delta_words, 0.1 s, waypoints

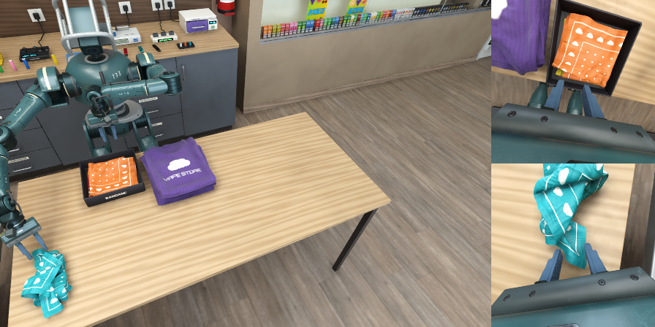R -718 1069 535, 36 86 -35, -69 0 -73, 42. L -551 899 1001, 5 99 -10, -91 0 -42, 35. Base. Camera 1102, 4 72 70, 100 -6 0

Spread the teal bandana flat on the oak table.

R left 3 down 10 near 3 ccw 1 L right 0 B500500500
